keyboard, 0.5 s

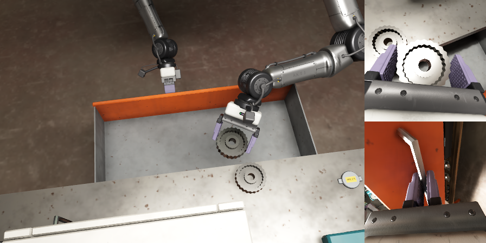R -70 1051 597, 10 56 -82, -7 83 55, 10. L 121 834 321, -33 58 -75, -91 0 41, 89. Camera 1827, -2 91 42, 100 2 0

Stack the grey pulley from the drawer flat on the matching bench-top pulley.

R> x9 L> d31 f2 s27 q6 x10
